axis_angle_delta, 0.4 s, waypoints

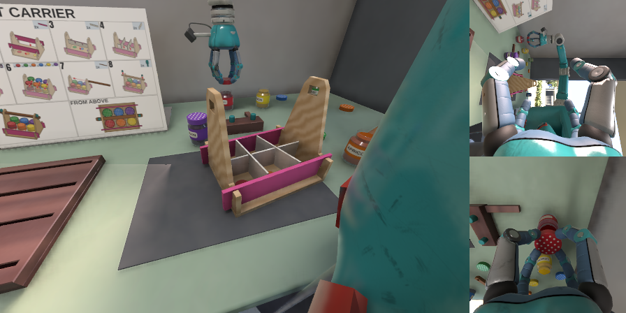R 503 -443 80, -1 -1 -100, 19 -98 1, 35, tips 0 -23 122, 24 0 122, 0 25 122, -25 0 122. L 389 79 215, 17 -98 0, 70 12 71, 91, tips 0 52 123, 52 0 123, 0 -52 123, -52 0 123. Base. Head -49 38. Camera 134 -65 183, 52 -60 -61, -75 -66 0

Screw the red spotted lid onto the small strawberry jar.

right position: 0.0 0.1 -0.3; gripper: 2.1; thumb: 0.0 3.4 -2.3; index: -4.2 0.0 -3.2; middle: 0.0 -4.4 -3.4; ring: 4.3 0.0 -3.3
left position: 0.0 0.0 0.0; gripper: 9.1; thumb: 0.0 0.0 0.0; index: 0.0 0.0 0.0; middle: 0.0 0.0 0.0; ring: 0.0 0.0 0.0
base: 0.0 0.0 0.0
